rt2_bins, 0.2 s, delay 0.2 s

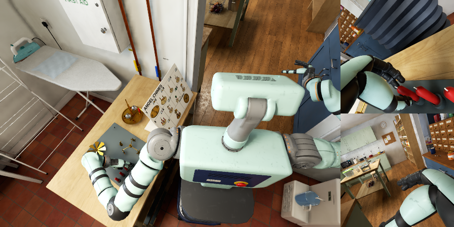R 434 -323 1302, 71 60 -37, 65 -76 3, 81, tips 13 -10 103, 18 89 104, 3 90 105. L -7 491 926, 3 -10 -99, -27 96 -11, 24, tips 13 -21 105, 20 -58 106, 5 -58 105. Base. Camera -234 143 1871, 54 11 -83, 11 -99 -6

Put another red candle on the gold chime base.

0 128 128 128 128 128 128 0 128 128 128 128 128 128 128 128 128 128 128 128 128 128 128 194 128 124 128 128 132 128 128 130 128 128 128 128
